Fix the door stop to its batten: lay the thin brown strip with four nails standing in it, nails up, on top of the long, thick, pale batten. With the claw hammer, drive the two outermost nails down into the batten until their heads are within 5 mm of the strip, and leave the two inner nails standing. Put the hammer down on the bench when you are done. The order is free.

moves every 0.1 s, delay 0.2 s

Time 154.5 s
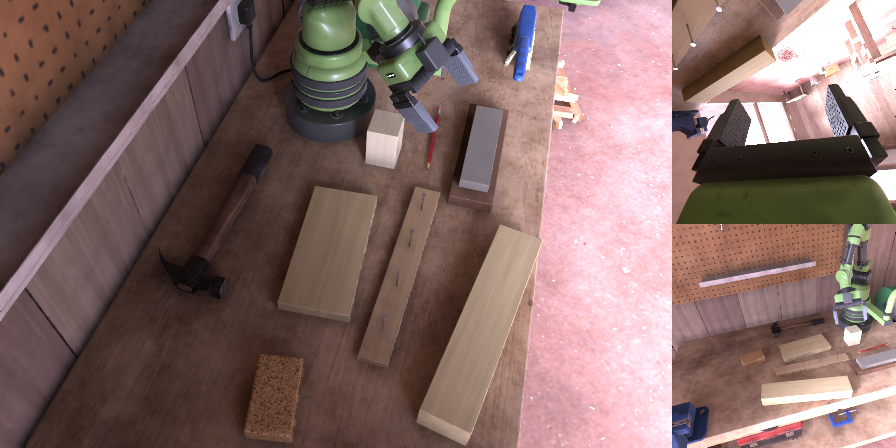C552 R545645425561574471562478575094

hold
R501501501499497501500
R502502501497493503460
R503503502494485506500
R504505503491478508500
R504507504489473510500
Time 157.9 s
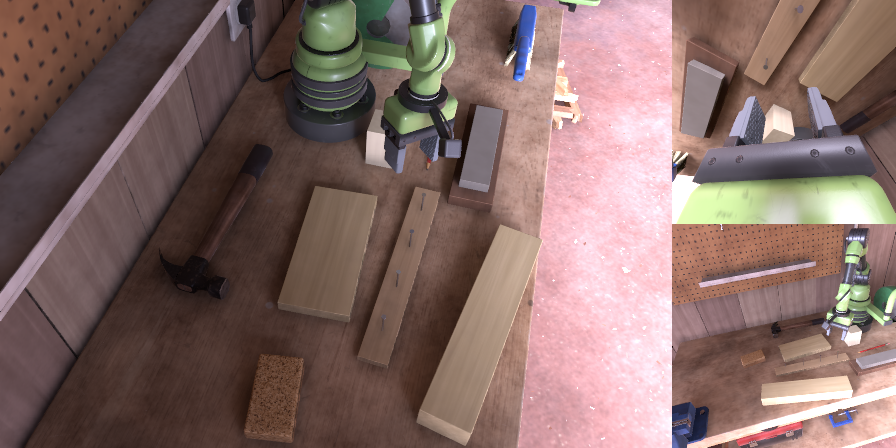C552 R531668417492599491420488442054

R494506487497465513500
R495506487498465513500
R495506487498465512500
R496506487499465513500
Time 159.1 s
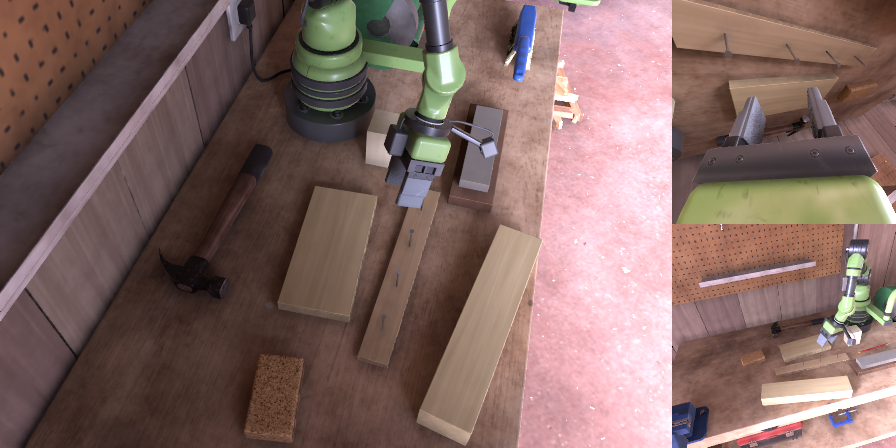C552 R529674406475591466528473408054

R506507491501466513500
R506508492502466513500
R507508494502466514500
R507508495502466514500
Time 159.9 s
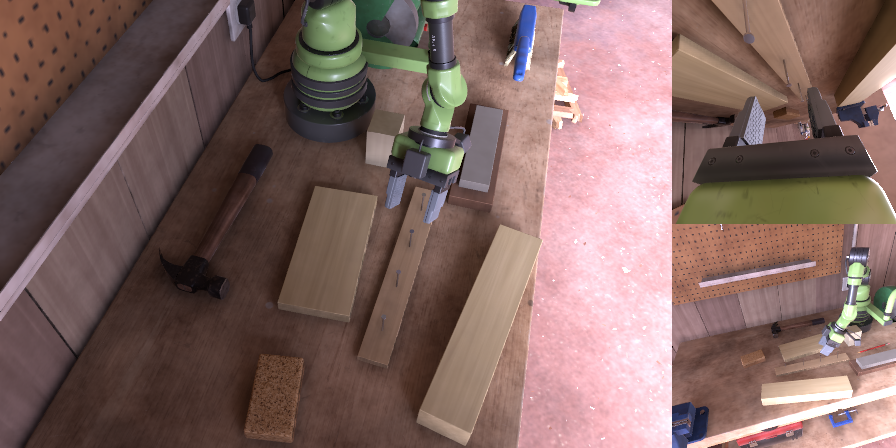C552 R533679401481585451591496459054

R503502500
hold
hold
hold
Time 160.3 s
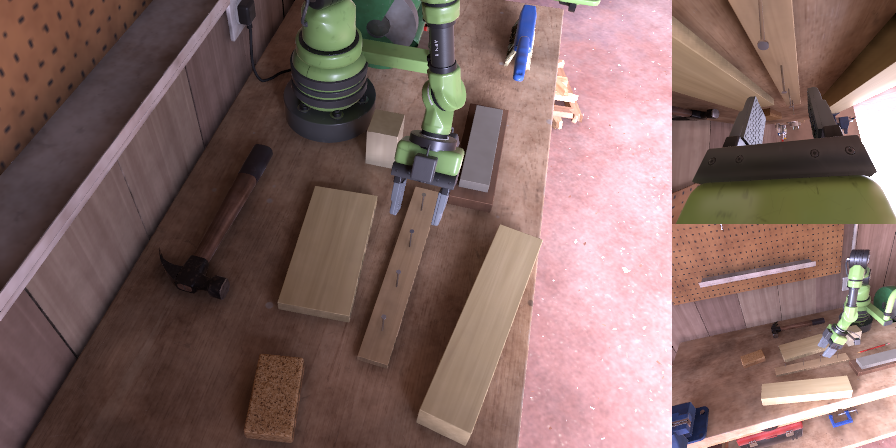C552 R534680401483585450595500468054

R500510500
R500521500
R500531500
R501534500
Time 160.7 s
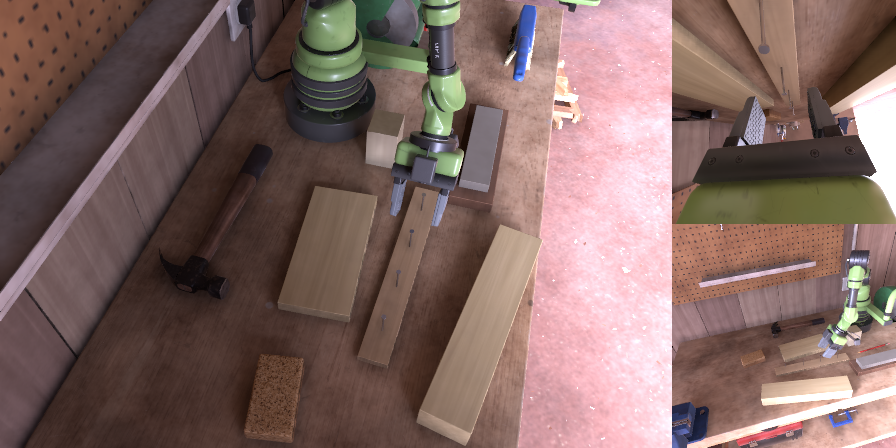C552 R534682401483585450595500468054

R501532500
R501526501
R500516501
R500508501
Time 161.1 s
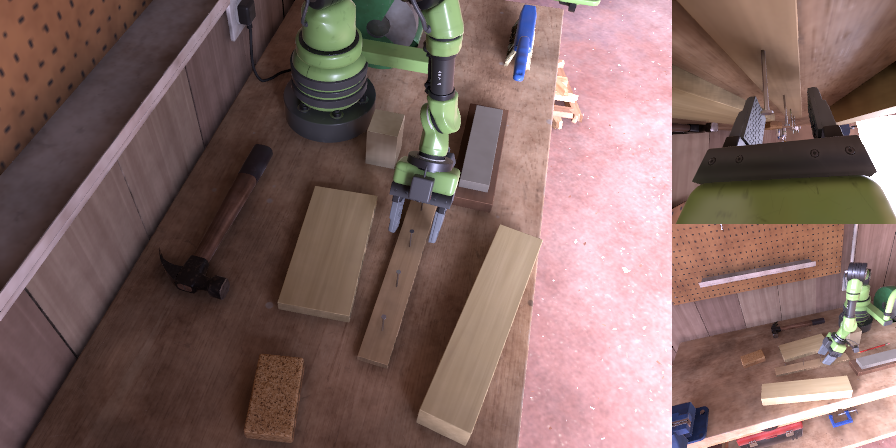C552 R534693401483585450595500467054

hold
hold
hold
R500501499500500500460
R500501499499499500460
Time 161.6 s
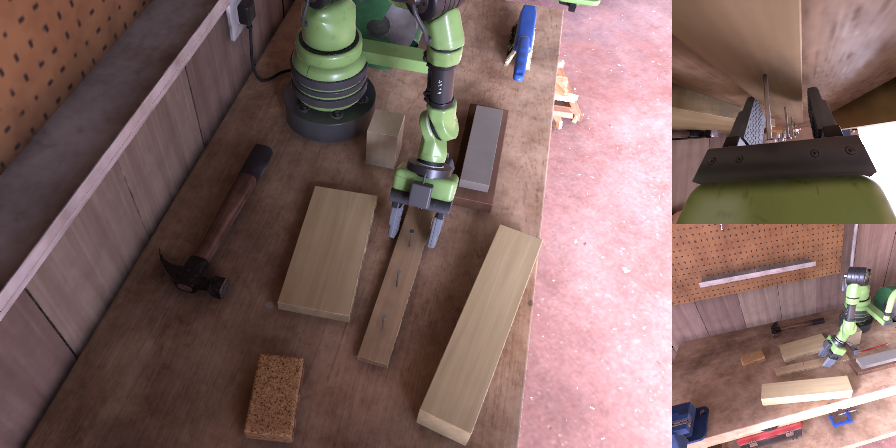C552 R534695401483585450595500467054

R500501499499499500460
R500501499499500500490
R500501499499500500490
R500501499499500500490
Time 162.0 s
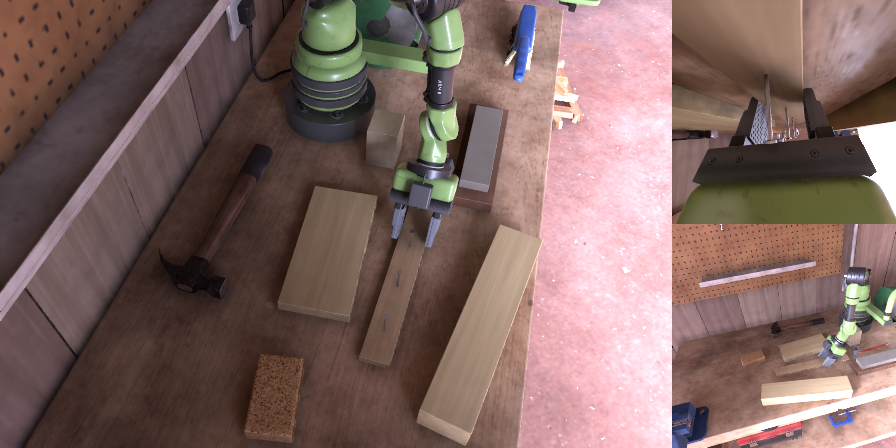C552 R534695401483585450595500468044

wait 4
R499490499
R499479499
R500464499
R501455499500500501500
R508454493500501501500
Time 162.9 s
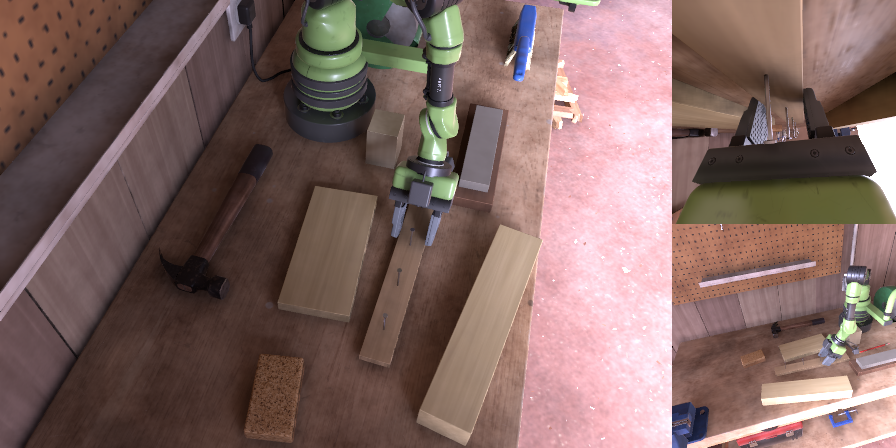C552 R534691401483585450595499468044

R516459485500502501500
R529473473500504500500
R539485465500505500500
R545495460500506500500
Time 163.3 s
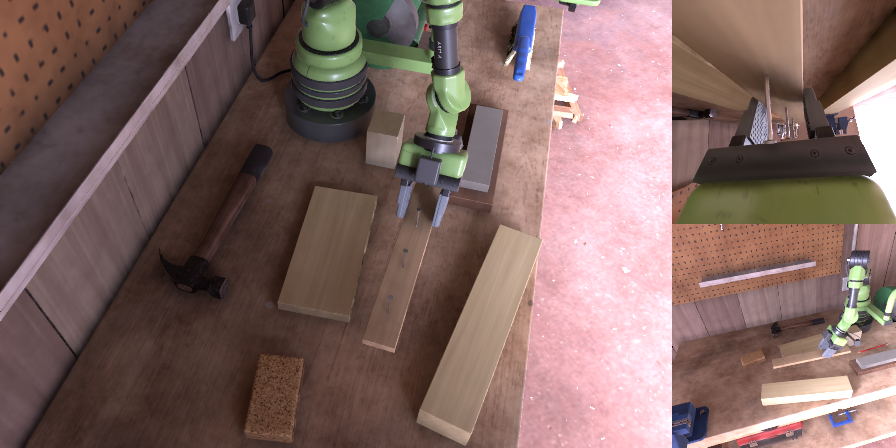C552 R537677398482585450594500466044

R547498460500506499500
R542500464500505499500
R536500469500504499500
R531501473500503500500
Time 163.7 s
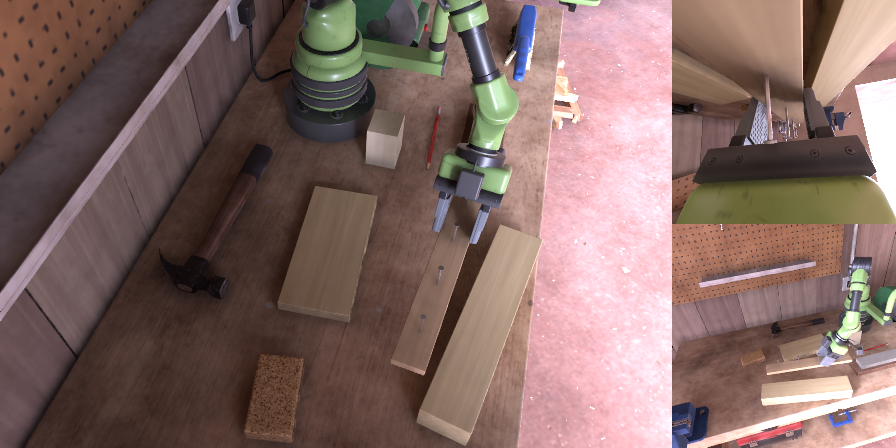C552 R553674384478585451591500459044

R526504477500503500500
R521509482500503500500
R514511488
hold
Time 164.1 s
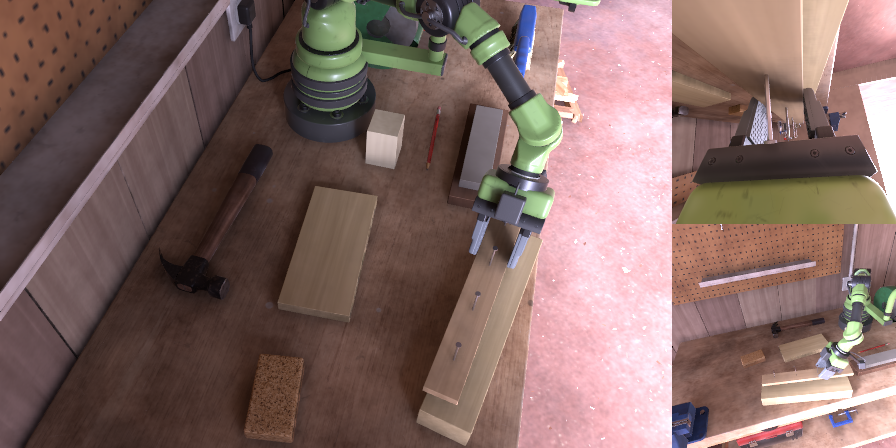C552 R561675376476585453590500456044

R504504497
hold
hold
hold
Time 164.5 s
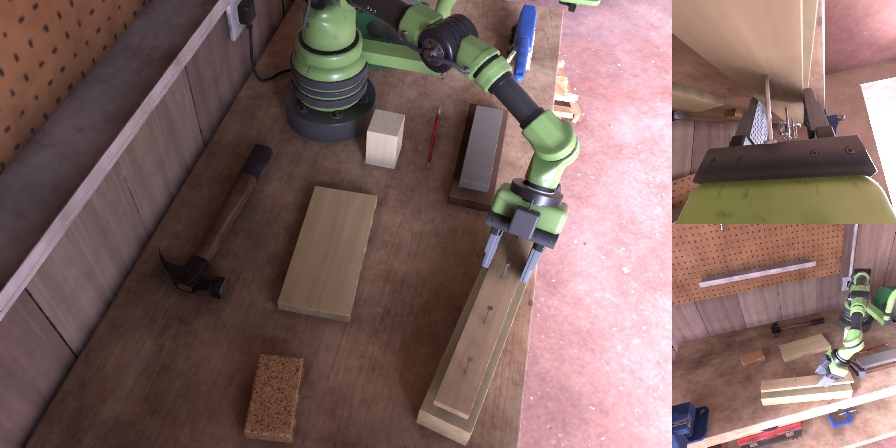C552 R564678374476585453589500454044

hold
R500503500
R500507500
R500511500
R500512500
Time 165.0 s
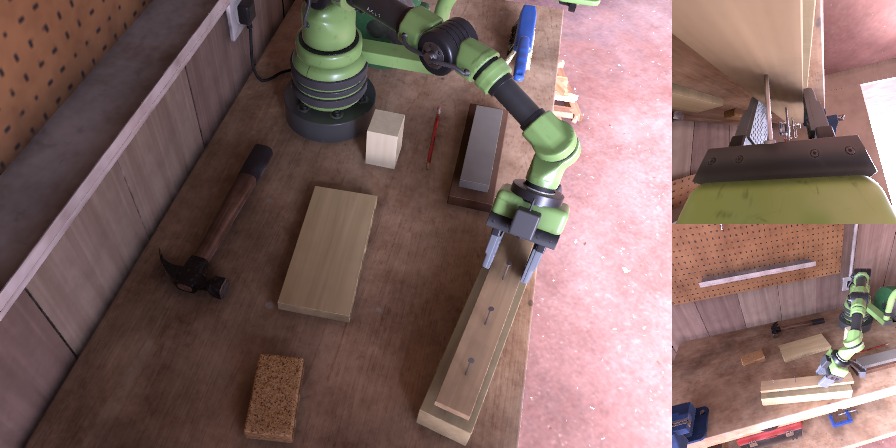C552 R564679374476585453589500454044

R500512500
R500511499
R500508500
R500505500500500500518
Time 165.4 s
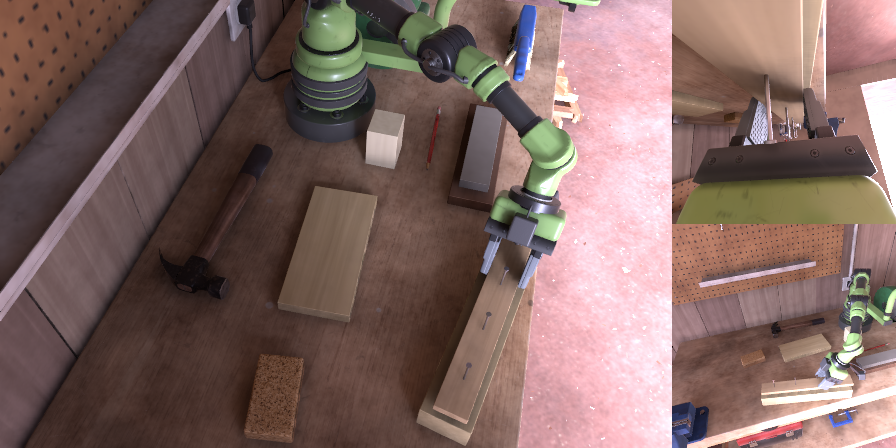C552 R564682374476585453589500454044

R500502500
hold
hold
hold
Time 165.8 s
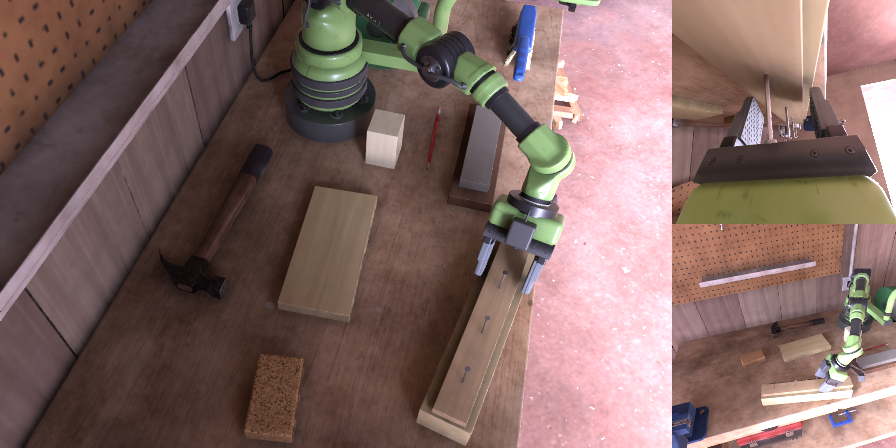C552 R564683374476585453589500455062

hold
R501491502
R502480505
R502464508500500500500
R500453509501499499500
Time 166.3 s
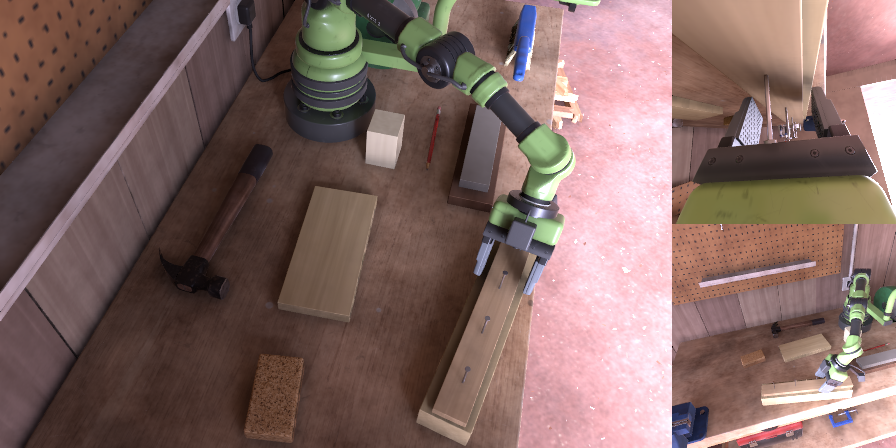C552 R564681374476585453589500455062

R486453507504496498500
R470460505508493496500
R453472506510492493500
R443482510510492490500
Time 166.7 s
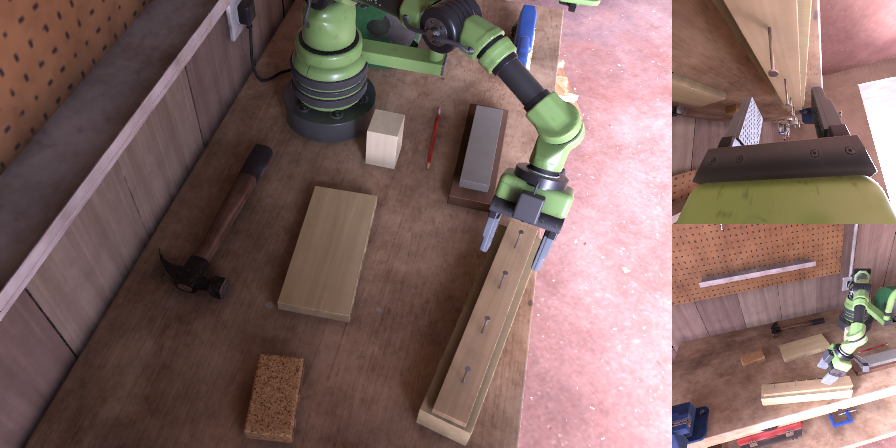C552 R561667377479587455591500458062

R437491516508495487500
R436496521505497486532
R436500525502501485500
R436503526499504486500
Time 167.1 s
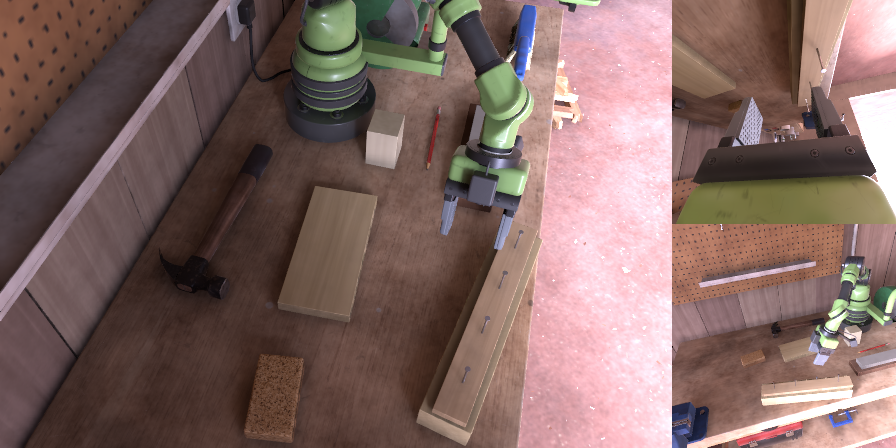C552 R545662380493592462593493464062

R436506526495507488500
R436508525492510490500
R444509521492511493500
R452508517493511497500
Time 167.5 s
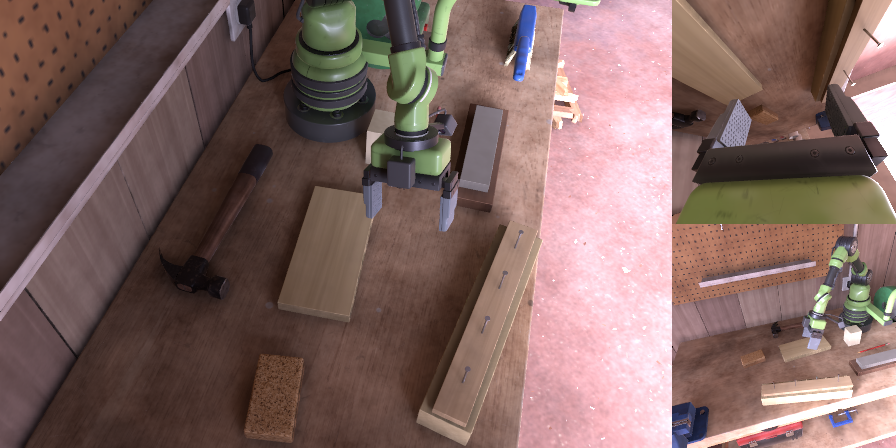C552 R524663388506591460589477461094

R459507512494510500500
R460507510494510502500
R453509511493512505500
R443513514492514508500
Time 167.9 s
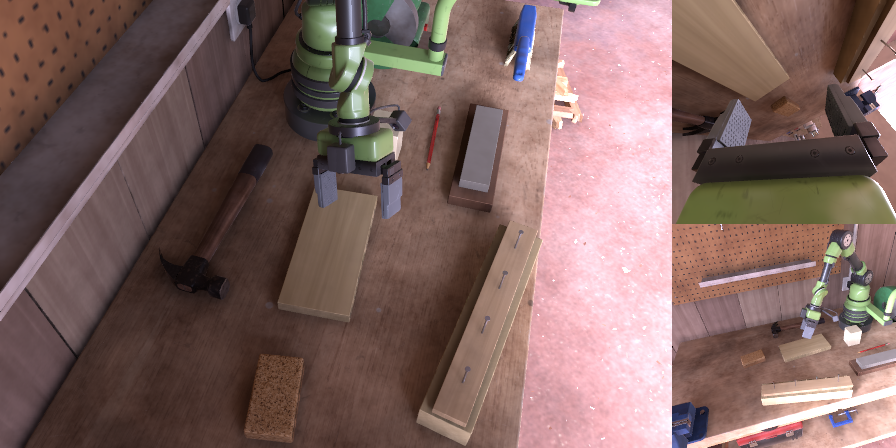C552 R507665393504587450582469453094

R436516517492516512500
R432518520493517515500
R432520522495516518500
R433521524498516519500
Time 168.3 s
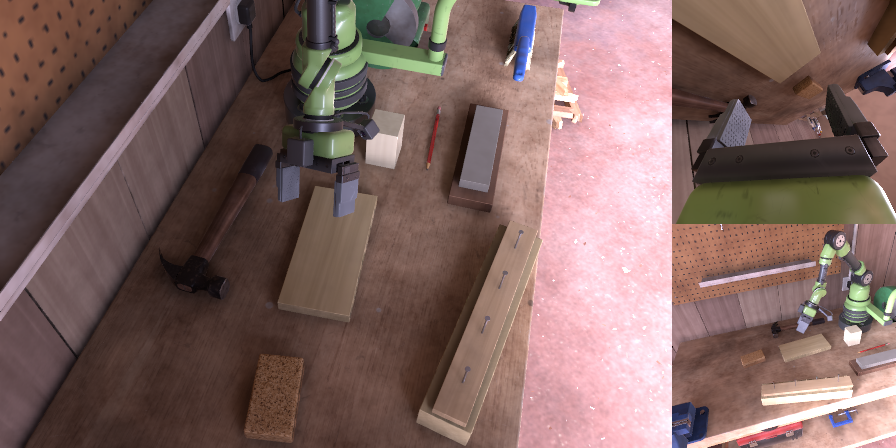C552 R488670398486581443577472442094

R437523526501514520500
R442524527503513521500
R452521525504510518500
R464517521505507514500
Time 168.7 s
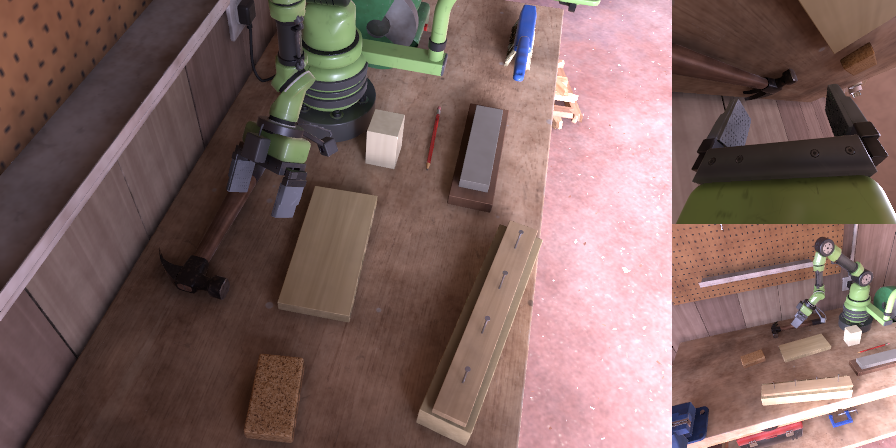C552 R466677406460575447571488430094

R479511513504504509500
R490507507
hold
hold
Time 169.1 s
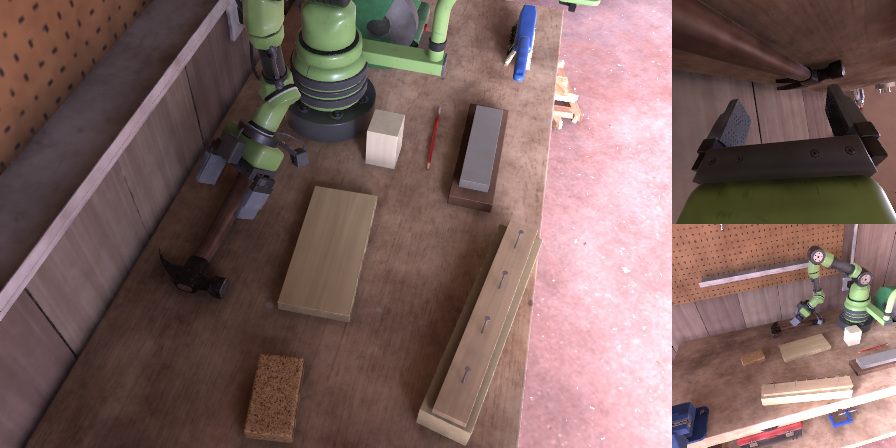C552 R458681411448571452567499426094

hold
hold
R499510499500501500500
R499520498
R499528497
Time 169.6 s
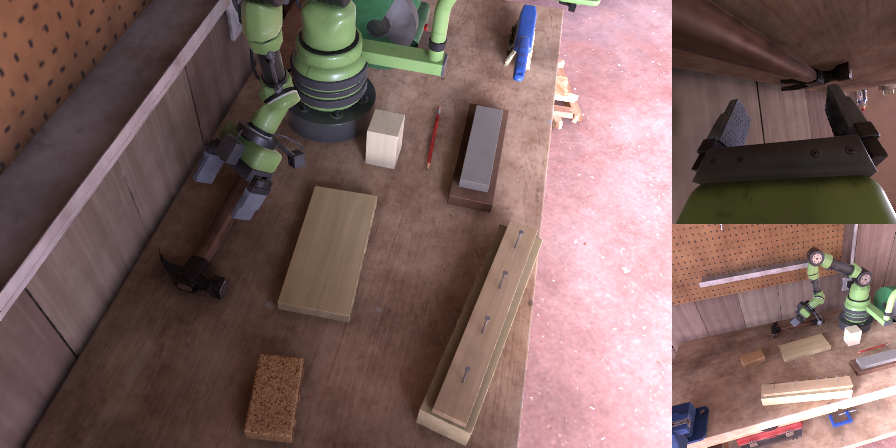C552 R457682412447571453567500426094

R500530498
R503526497500497500500
R508519496499494500500
R514511493499489500500
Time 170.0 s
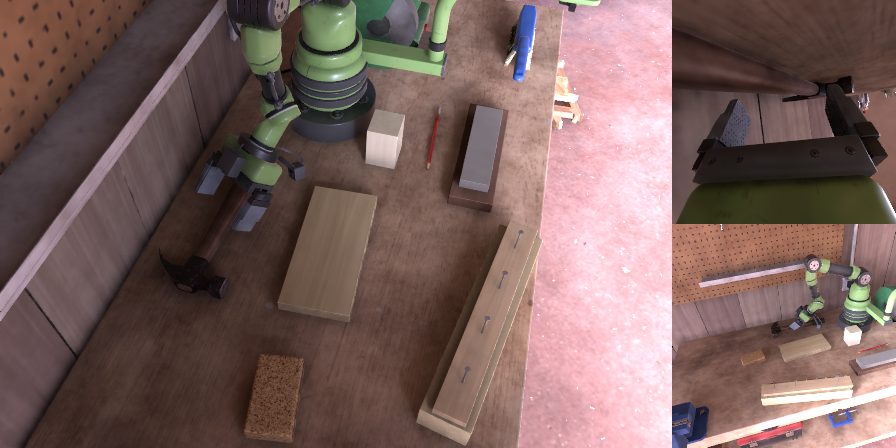C552 R457691411447571453567500425094

R519506491500486500500
R519503491500486500500
R516502492500488499500
R511501495
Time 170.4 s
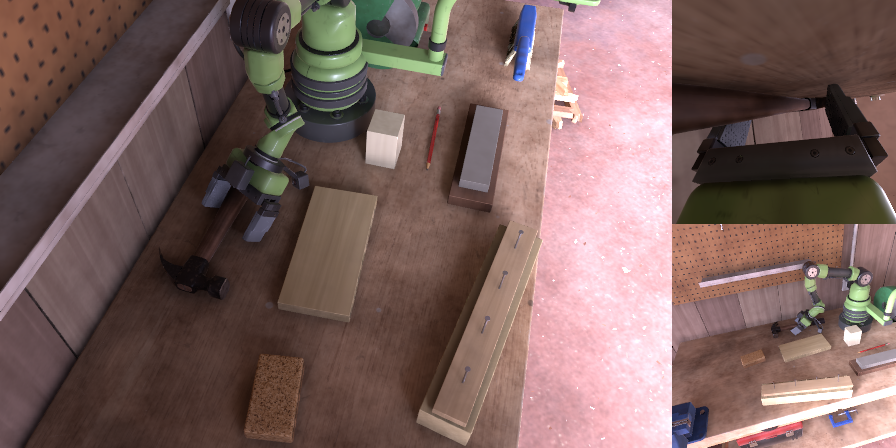C552 R462694408454571446576501435094

R506500497500496499460
R503500499500498500460
R501500499500499500460
R500500500500500500460
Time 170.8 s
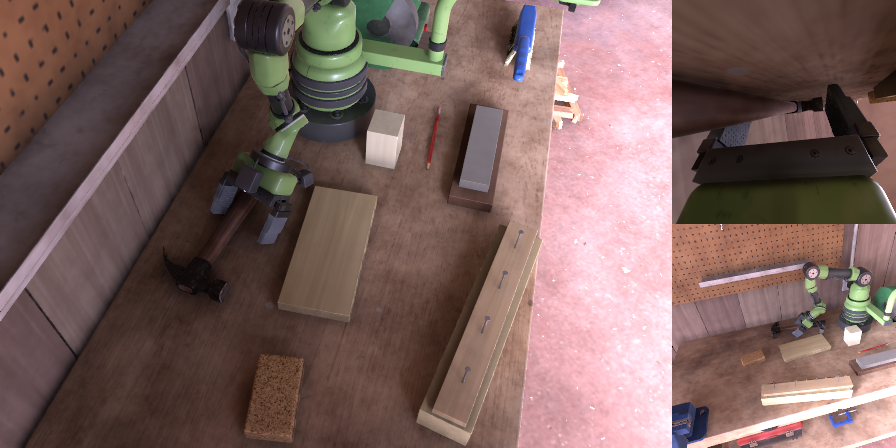C552 R464694407458571444580500440084

R500500500500500500460
R500500500500500500466
R499500500500501500500
hold
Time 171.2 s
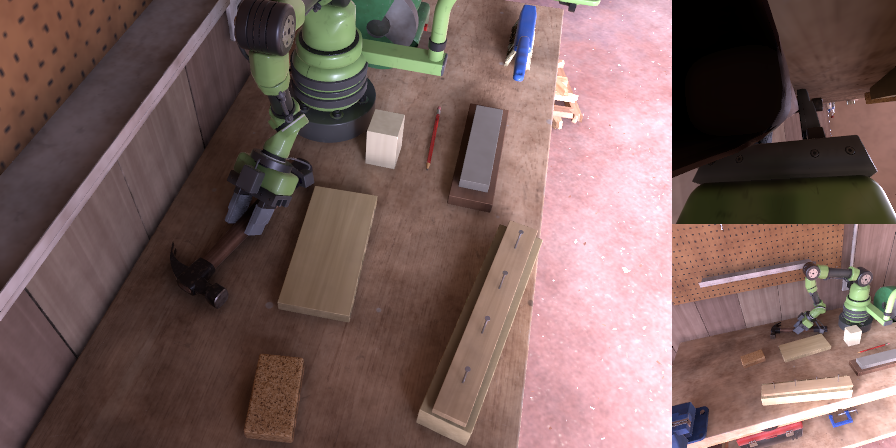C552 R465694407458571443581500441031

hold
R504492499
R509482497
R516469495499502500500
R520458492497503499500
R520449490492507496500
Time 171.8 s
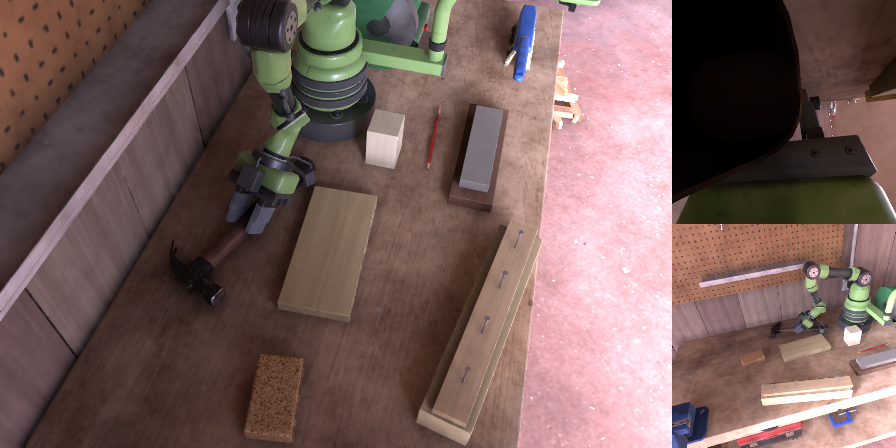C552 R467692407458572445580500440031

R517446489488512492500
R513449490485517489500
R509455491483520486500
R508461494483521484500
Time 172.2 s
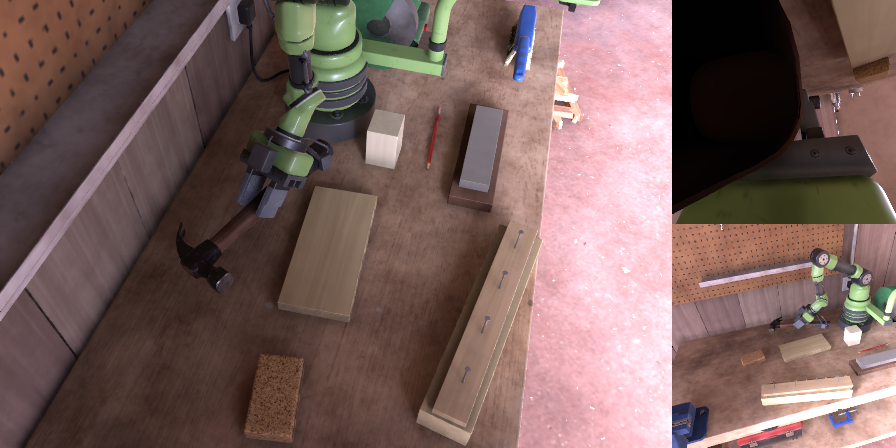C552 R473676404457571444573491433031

R508465496483521483500
R509469498485520483500
R509472499486520482500
R510475501486520481500
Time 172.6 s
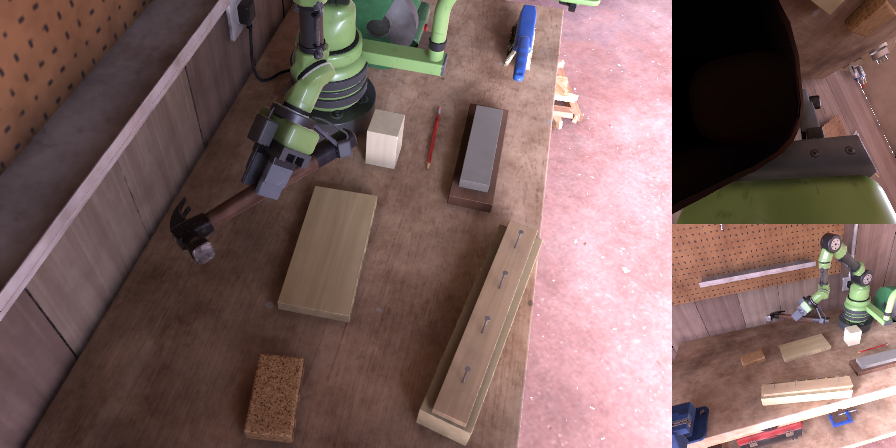C552 R476662402457569442548463420031

R511477501487520480500
R513480502488520480500
R514482502489519479500
R516485502490519479500
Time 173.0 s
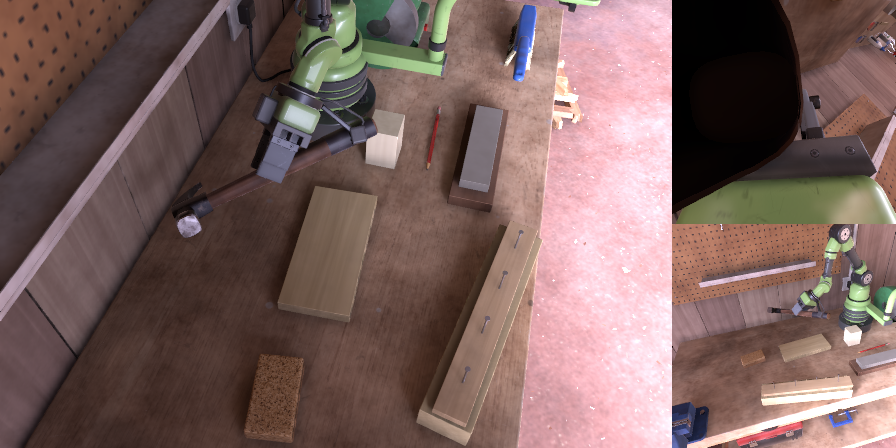C552 R479656403459571443521446418031

R516487502491519478500
R518489502492518477500
R519490501493518477500
R521491500494517477500
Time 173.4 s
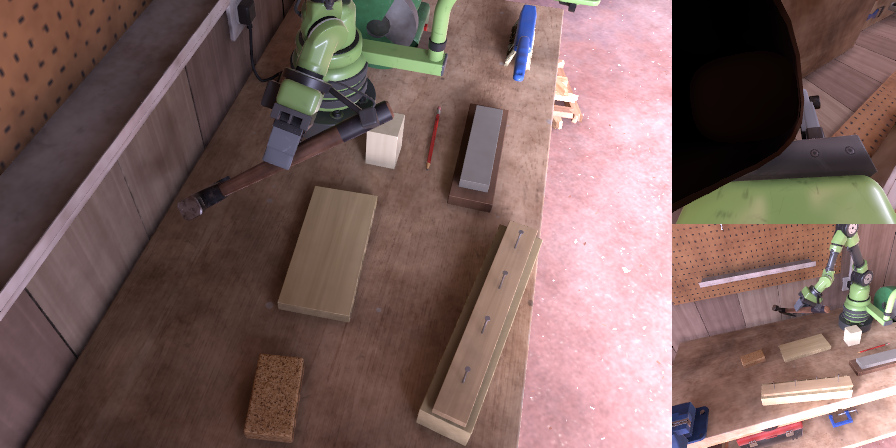C552 R485651403467576444483437424031

R522492500495517476500
R523493499496516475500
R524493498496516475500
R526493497497516475500
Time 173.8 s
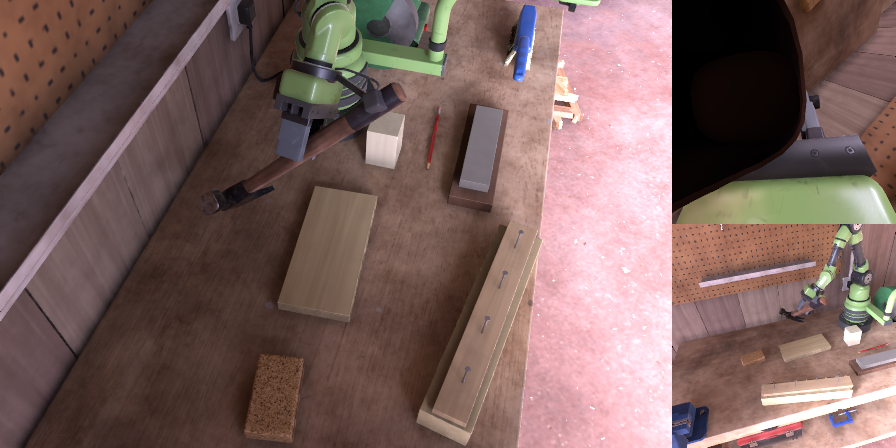C552 R491649404477580445455441433031

R527494496498515475500
R528494495499515474500
R528493494499514473500
R529493493500514473500
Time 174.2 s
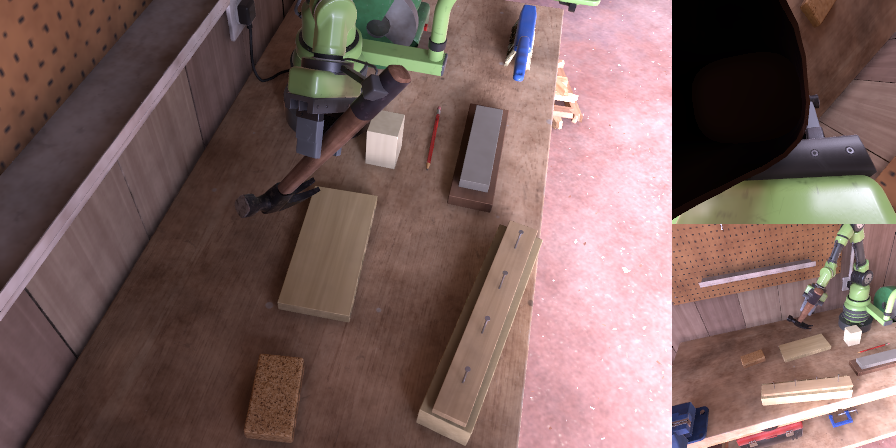C552 R499648403492584446428458445031

R529492491500513473500
R530492490501513473500
R530490488501513472500
R530490487502512472500
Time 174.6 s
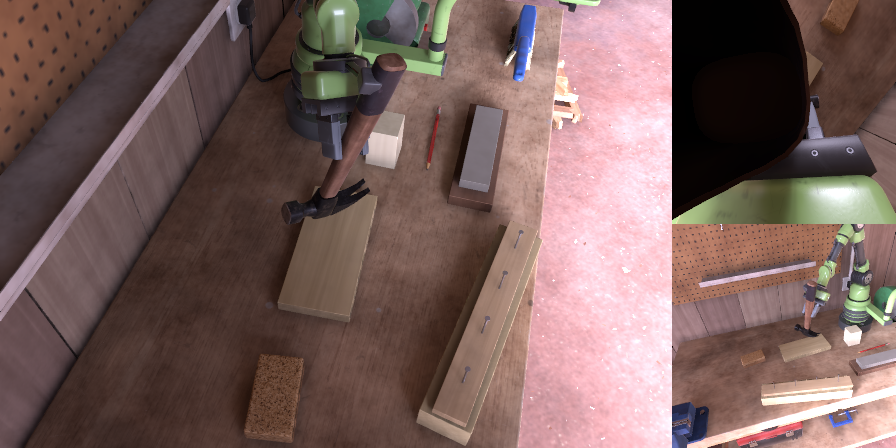C552 R509646400511583445411484458031

R529489486502512472500
R528488485502511472500
R527488483502511471500
R526486481501511471500
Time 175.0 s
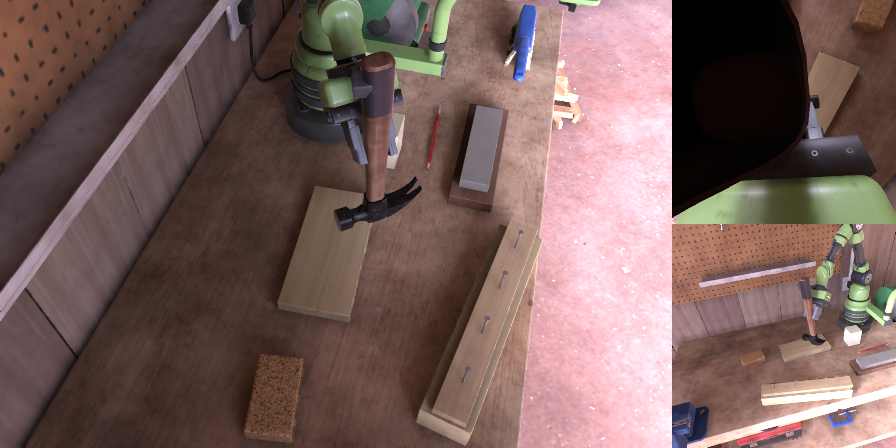C552 R519643396529578444405515471031

R525486480501511470500
R523485478501511470500
R521485476501511470500
R518485475501511470500
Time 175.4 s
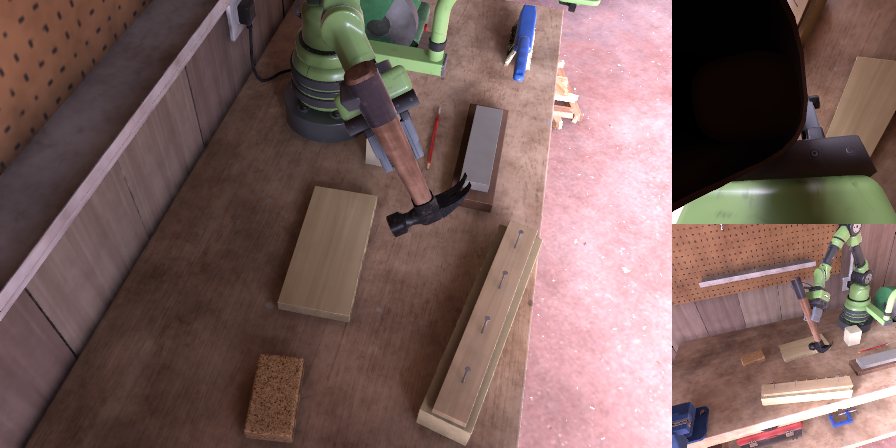C552 R528639389546566441413546483031

R516485474501511470500
R512485472500511470500
R509485471500511470500
R505486470499511470500
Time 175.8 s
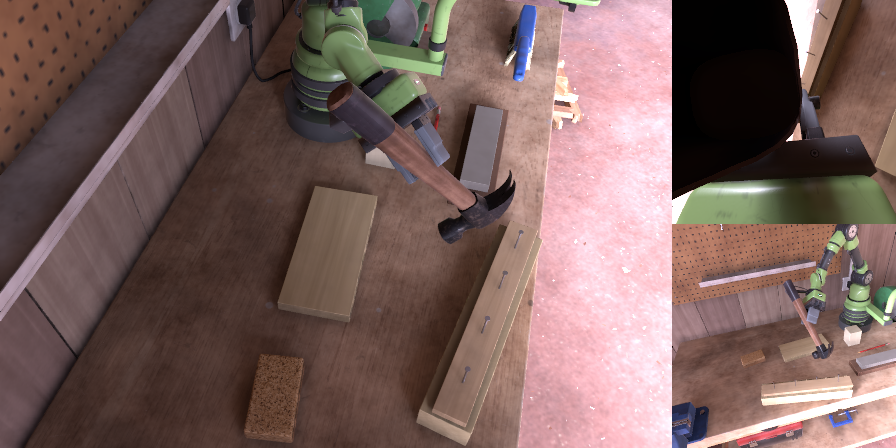C552 R534635381558549435431572494031

R502488469499511470500
R498490469498512470500
R494491469497513470500
R489494469497513470500
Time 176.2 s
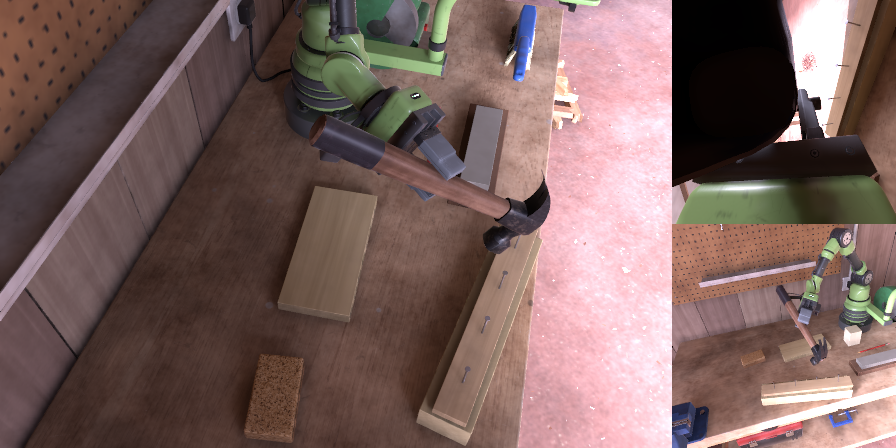C552 R536631370562526426462593501031

R485497469496514470500
R480500470496514471500
R475503471495515472500
R471507474494516473500
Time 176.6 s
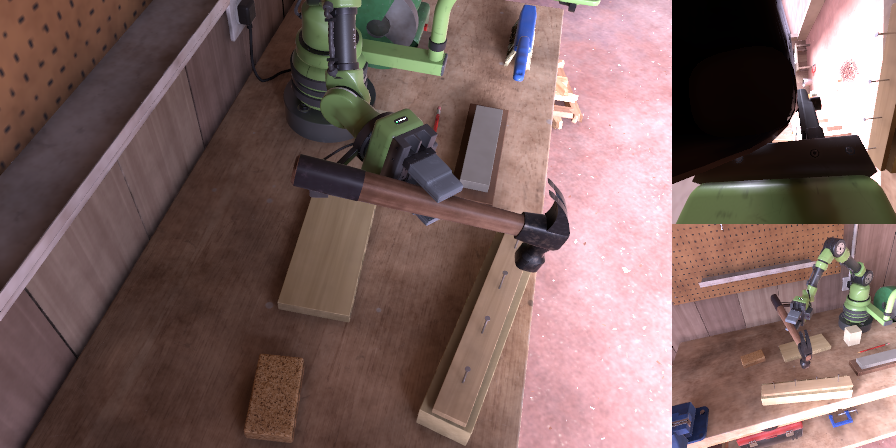C552 R532630360554504416494600500031

R469510477494516475500
R473510483495513480500
R478509488496510485500
R486505493497506490500
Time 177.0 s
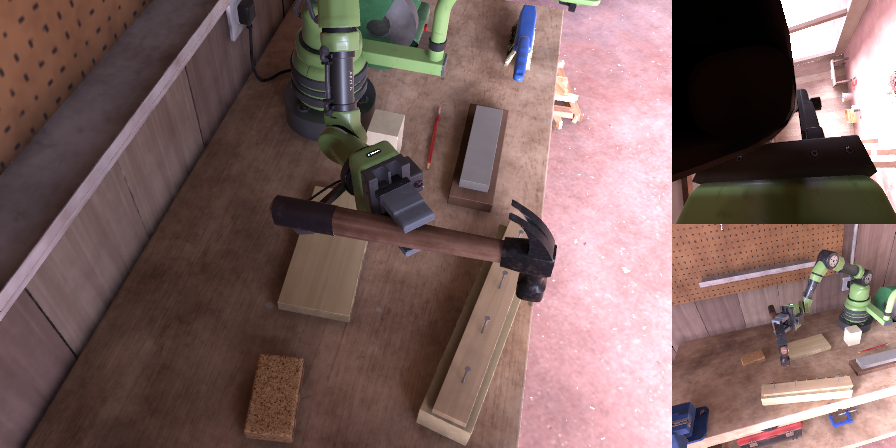C552 R524632352539487409518598494031

hold
hold
hold
hold
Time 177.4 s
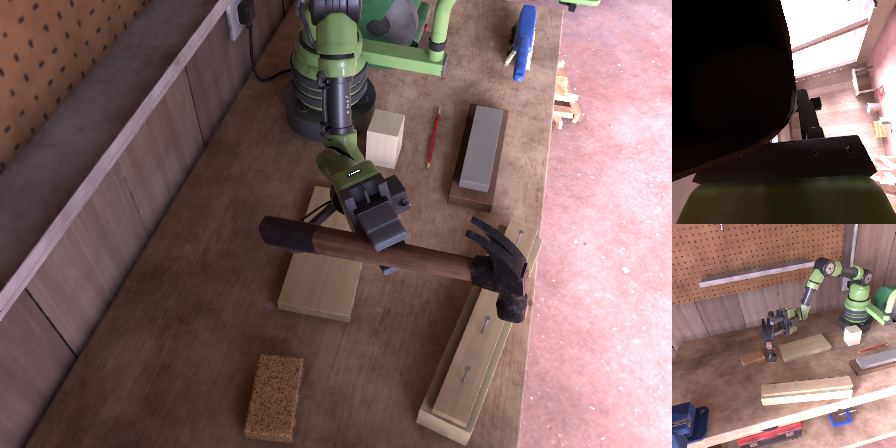C552 R520634350531482407527596490031

R493566500509503519500
R486619501518505535500
R492568502510504519500
R503462501493501487500
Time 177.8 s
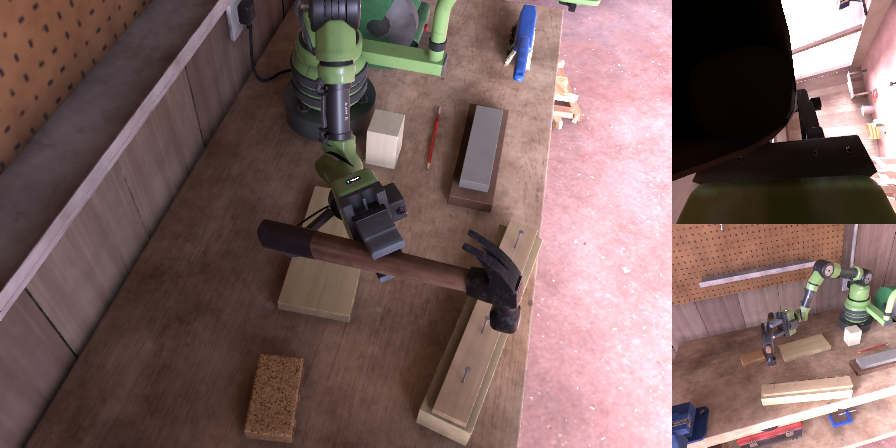C552 R517656350530500405504600502031

R504460501493500487500
R495540501506501511500
R495547502507501513500
R503465500494499489500
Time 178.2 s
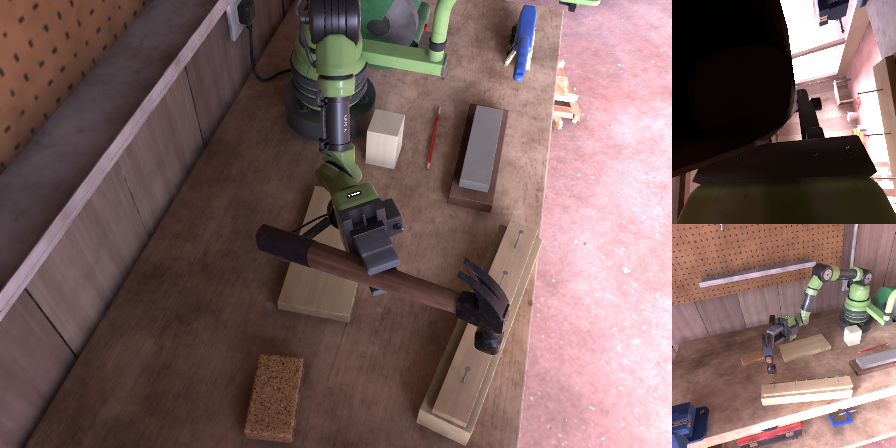C552 R517651350529496404510599498031

R506449500491499484500
R497522500503500506500
R494554502508501515500
R501484500497500494500
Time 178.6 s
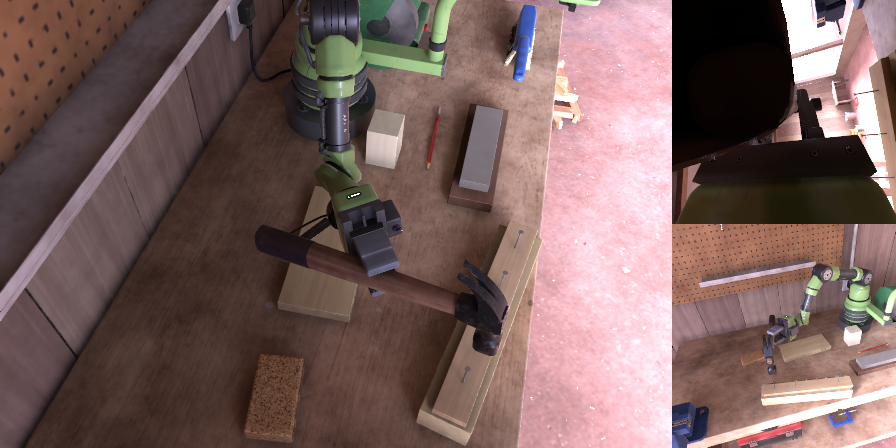C552 R518649350529494404512599498031

R506442500489499482500
R499503500500500500500
R494556502508501515500
R499504500500500500500
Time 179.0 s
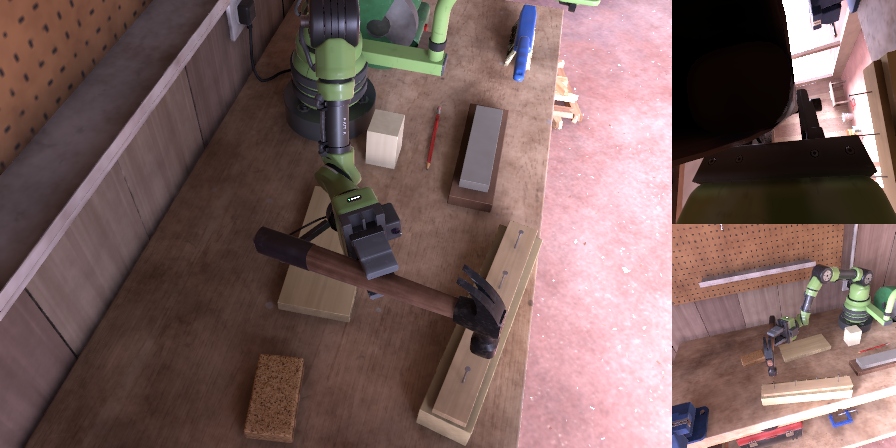C552 R517652350529497404509600499031

R508422499486499476500
R510406499485499472500
R506439500489499481500
hold
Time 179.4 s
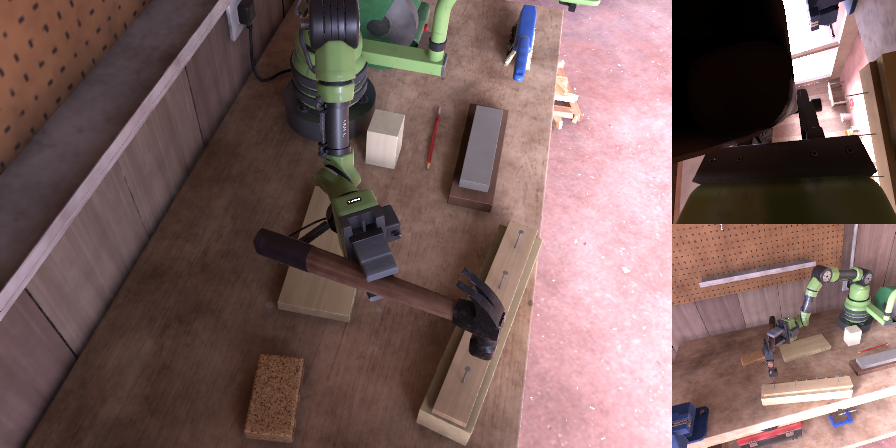C552 R518640350528486405522597492031

hold
R500497500
R500500500
R495546500507501512500
